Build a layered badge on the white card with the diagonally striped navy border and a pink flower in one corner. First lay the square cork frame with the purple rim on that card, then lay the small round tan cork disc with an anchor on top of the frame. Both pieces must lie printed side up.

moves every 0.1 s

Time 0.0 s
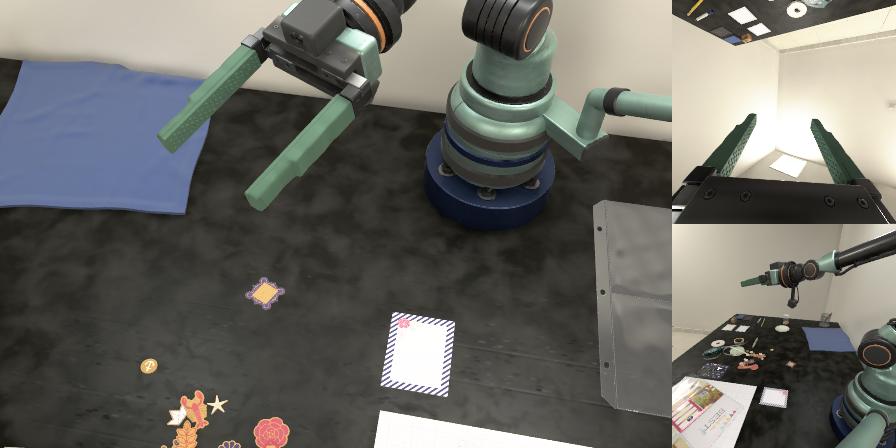C550 R478593342436524427575497434080

R500500500500500500495
R500505503
R499513507501501500490
R498524513505502498500
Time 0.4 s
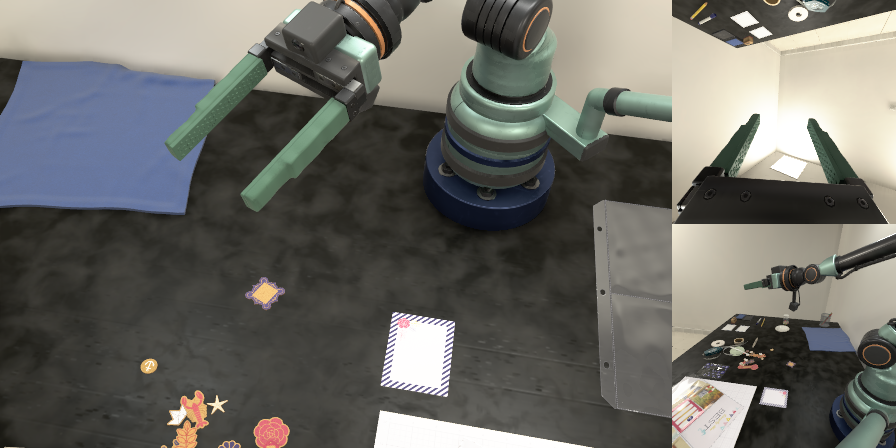C550 R478597344436525428574497433070

R497535520511503493495
R497541524518504487500
R497542525524503481495
R498541524528503477500
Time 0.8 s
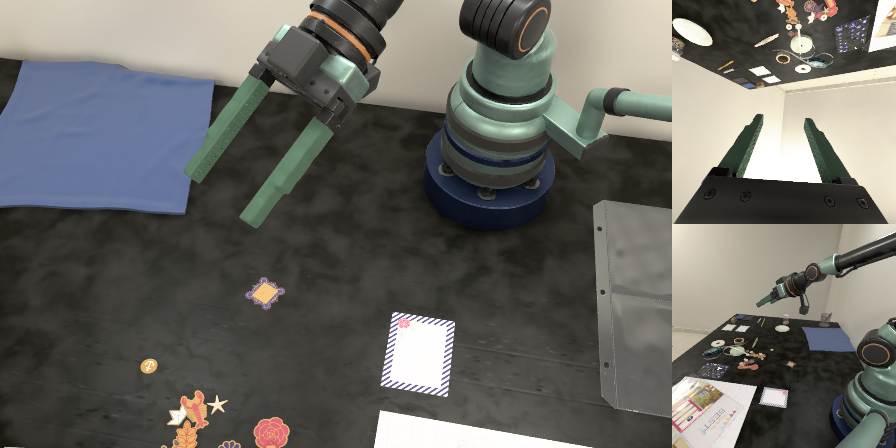C550 R477614353442557442571502430060

R499540524529502475495
R500541525528502475500
R501544527526501476495
R501546528520501481500
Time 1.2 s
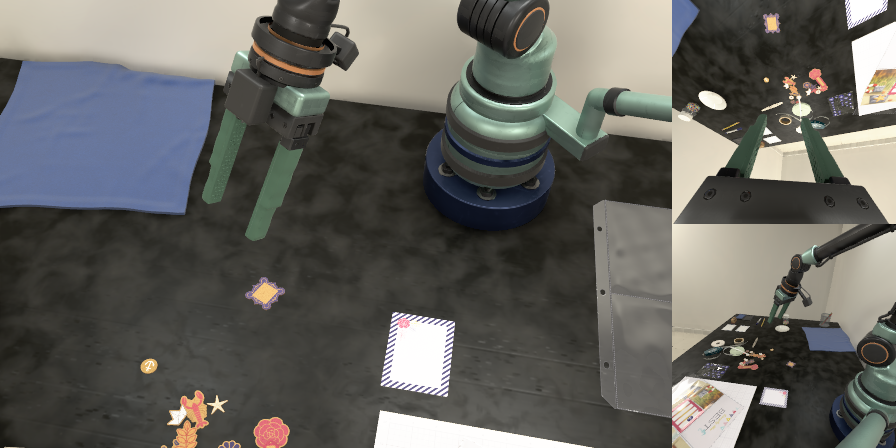C550 R477632364468591472571504429050

R502546528512501489500
R503546528506500496500
R503547527503500499500
R503548526504500497500
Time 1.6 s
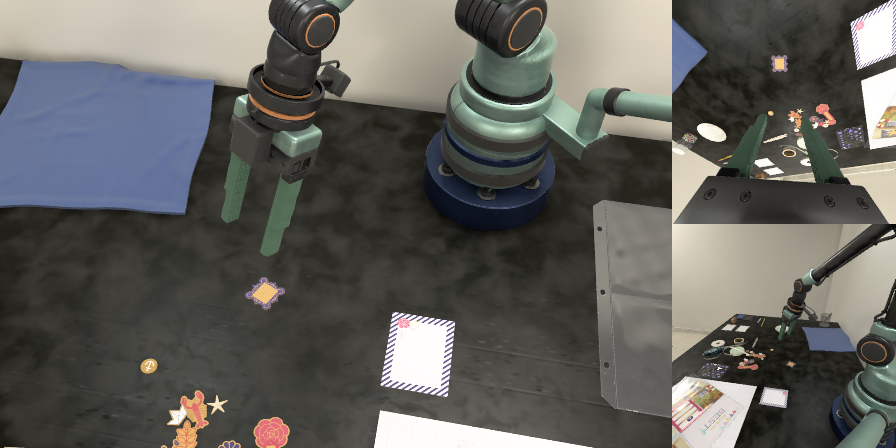C550 R479652375474595481571505429050

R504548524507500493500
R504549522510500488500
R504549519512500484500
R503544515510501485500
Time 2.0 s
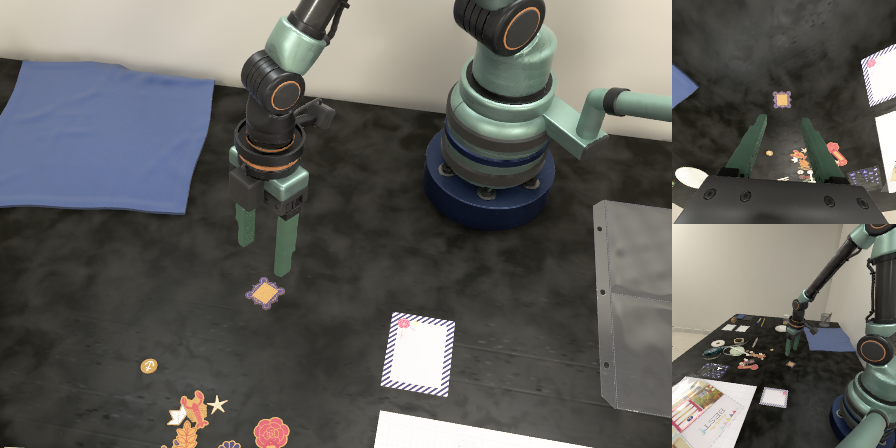C550 R480672383493600495571502430050

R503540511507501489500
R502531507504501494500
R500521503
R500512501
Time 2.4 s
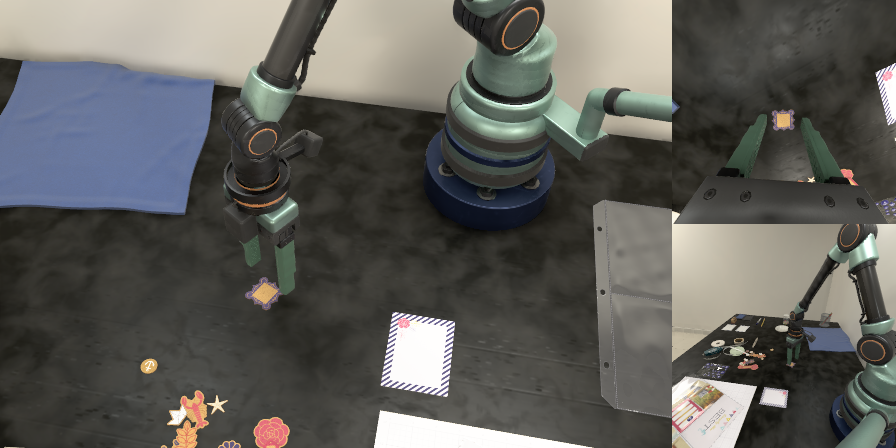C550 R481684386501600500571500429050

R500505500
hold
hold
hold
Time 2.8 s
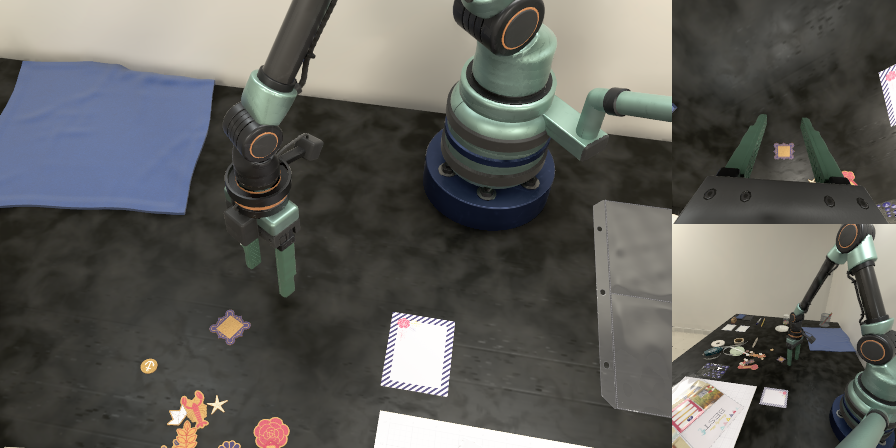C550 R481685385500600500571500429050

hold
hold
hold
R498495497499500501500
R494489493498501504500
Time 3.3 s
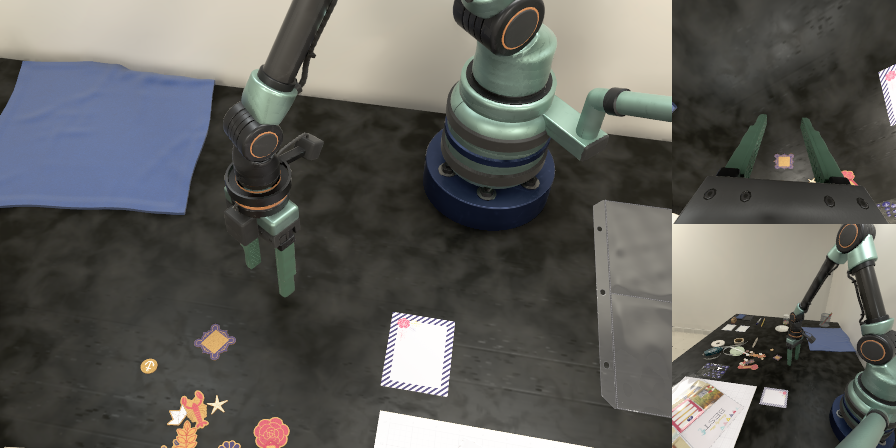C550 R481684385500600500571500429050

R486487484495502508500
R479490476493503510500
R475495470496503505500
R475501469500504498500
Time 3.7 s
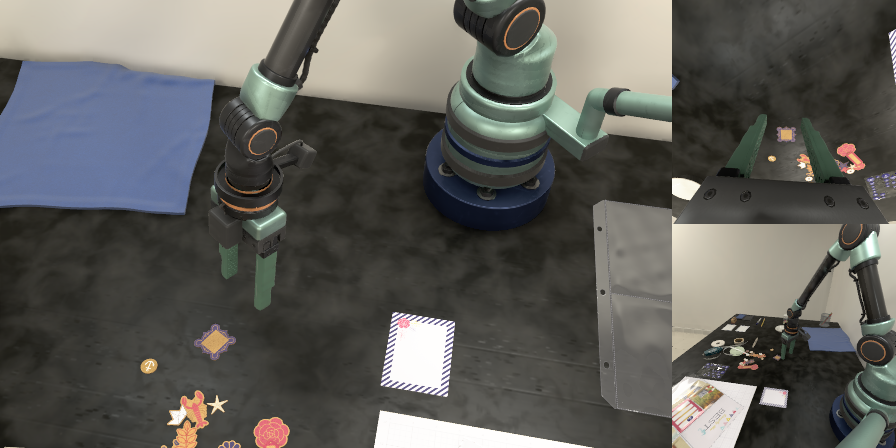C550 R473680376489599493568502427050

R479506473504503493500
R485509480506502492500
R491511487504500494500
R496510493502500497500
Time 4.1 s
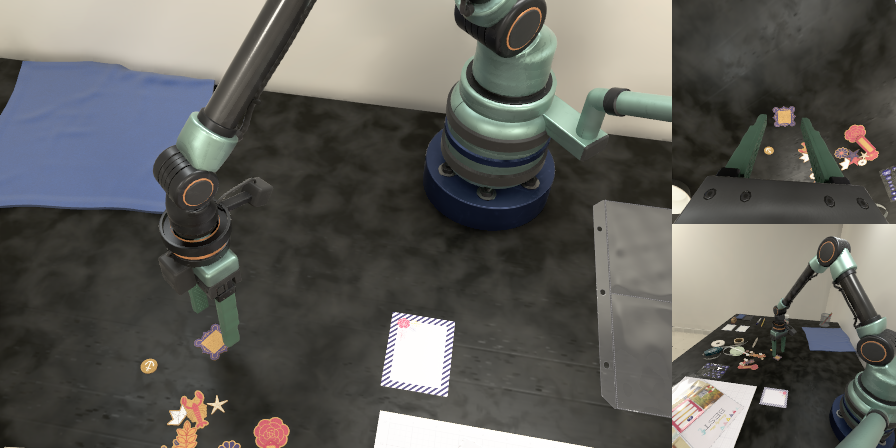C550 R466683367500600500566500425050

R498506498
hold
R500500500
hold
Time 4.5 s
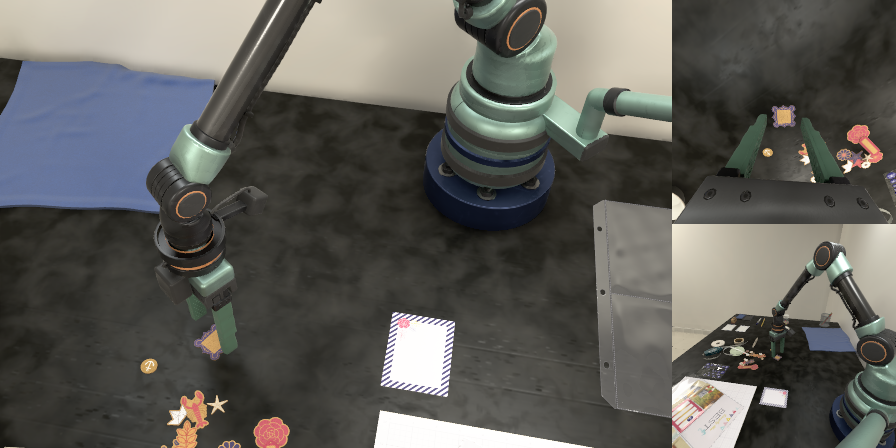C550 R465685367500600500566500425050

R500501500
R499505499
R498509499
R499512499
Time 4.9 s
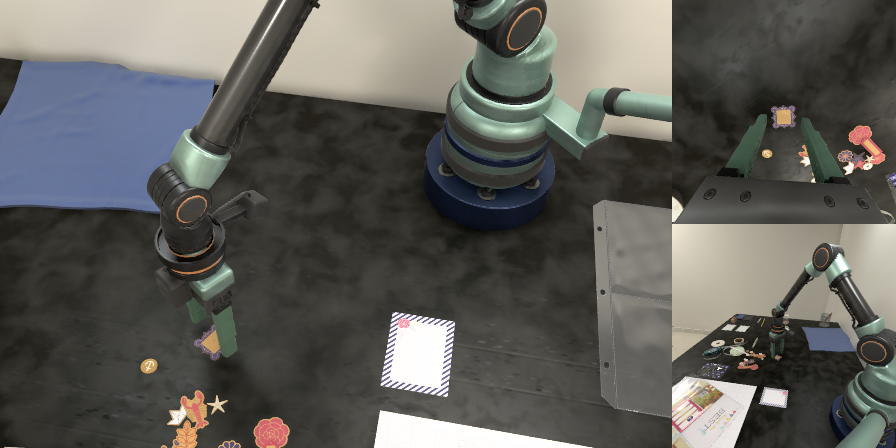C550 R465686366500600500566500425050

R499512499
R499509499
R500506500
R500504500
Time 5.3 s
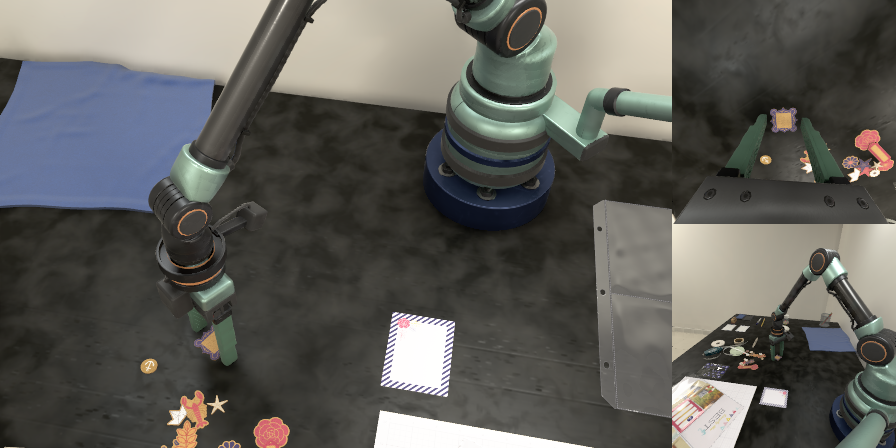C550 R465690366500600500566500425050

R500505500
hold
hold
R500504500
R500503500500500500497
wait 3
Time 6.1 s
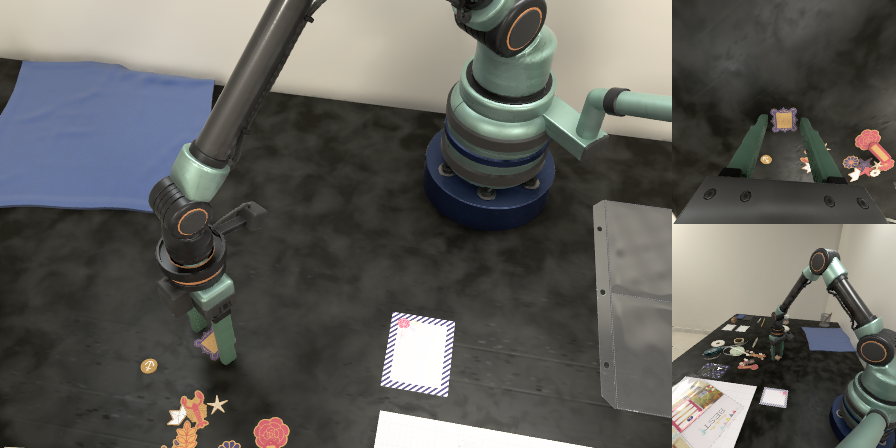C550 R465690366500600500566500424048

R501502500500499500497
hold
R501502500500500500497
hold
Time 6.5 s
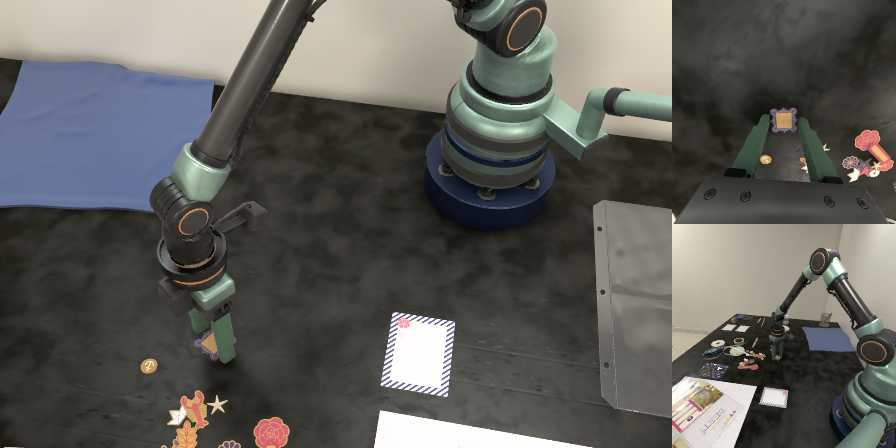C550 R465690366500600500566500425042

R500502500500500500497
hold
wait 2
R500499500
R501496500
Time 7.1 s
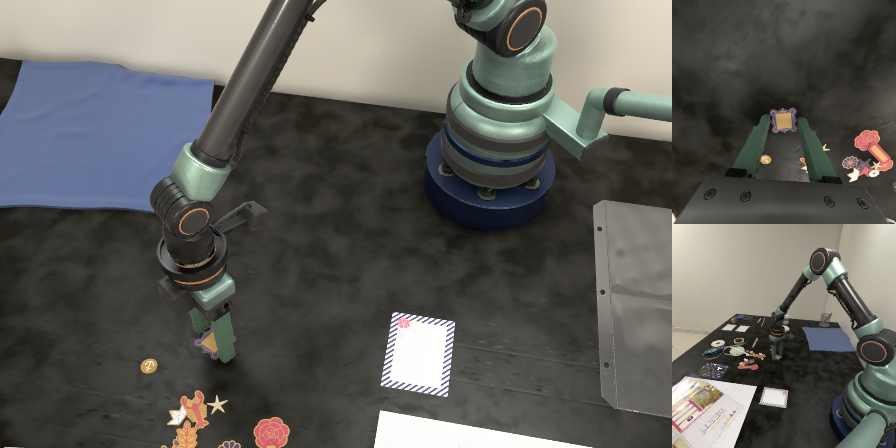C550 R465690366500600500566500425041

R504495498500499500500
R509496496500498500500
R516497495500496499500
R522497493500495500500
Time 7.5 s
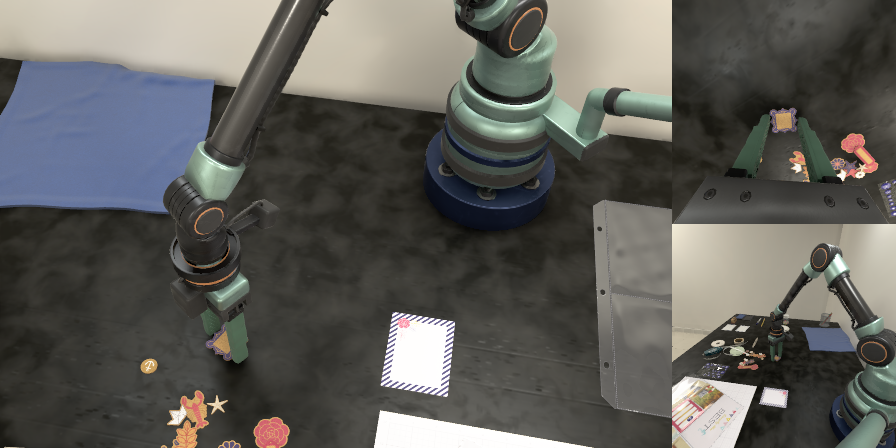C550 R470688364500600500569500428041

R529498490500494500500
R535498490500493500500
R538499491500492500500
R540499493500491500500
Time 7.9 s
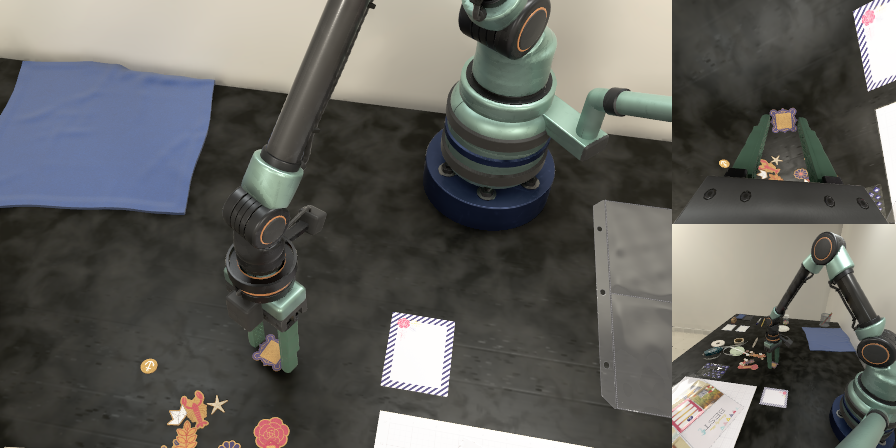C550 R485688360500600500576500435041

R539499494501491499500
R538499496501492499500
R535500498500493500500
R533500500500493500500
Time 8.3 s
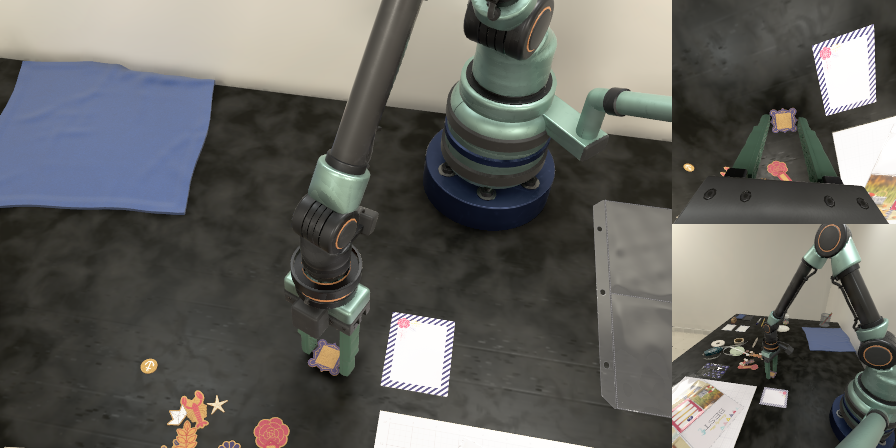C550 R500688359500600500583500445041

R531501501500493500500
R529501502500493500500
R526500503500493500500
R525500504500494500500
